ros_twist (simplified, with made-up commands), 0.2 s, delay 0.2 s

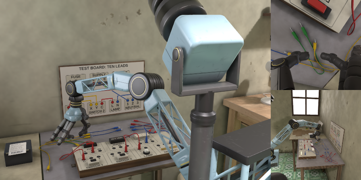R 837 216 873, -2 7 -100, -23 97 7, 32, tips 0 -32 157, 30 121 161, 0 24 160, -30 125 157. Camera -469 645 1519, 82 -51 -27, -53 -85 0

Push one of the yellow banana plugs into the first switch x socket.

twist: {linear: {x: 0.000, y: -0.001, z: -0.003}, angular: {x: 0.00, y: 0.00, z: 0.00}}
gripper: {position: 0.022}
thumb: {thumb_x: 0.000, thumb_y: 0.000, thumb_z: 0.000}
index: {index_x: 0.000, index_y: 0.000, index_z: 0.000}
middle: {middle_x: 0.000, middle_y: 0.000, middle_z: 0.000}
ring: {ring_x: 0.000, ring_y: 0.000, ring_z: 0.000}
